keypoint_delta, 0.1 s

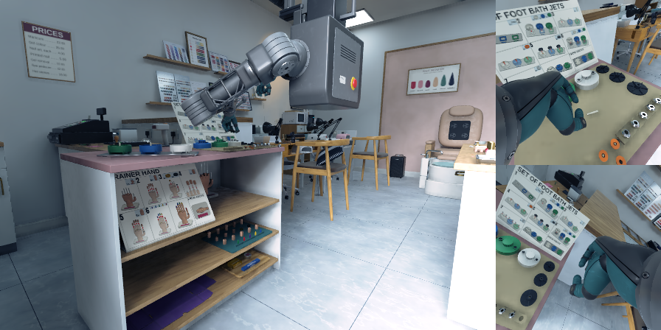R 97 -187 1612, 0 100 0, -75 -1 66, 11, tips 17 29 107, 17 65 108, 7 44 74, -10 40 66. L -68 33 1402, 35 91 23, 53 1 -85, 6, tips 17 -32 107, 18 -62 108, 6 -44 74, -10 -40 66. Base. Camera 916, 0 15 99, 100 0 0

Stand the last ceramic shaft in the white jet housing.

R500500500503501497496501502t500499500i500500500m500500500r500500499 L509530515507498498502498506t500500500i500500500m500500500r500500500 B500500500
